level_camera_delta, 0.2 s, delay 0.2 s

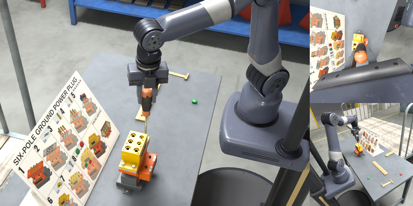R 8 769 857, 0 100 0, 99 0 16, 31. Base. Camera 1893, 3 68 74, 100 -4 0

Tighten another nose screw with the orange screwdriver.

R503500500500390500490 B500500500
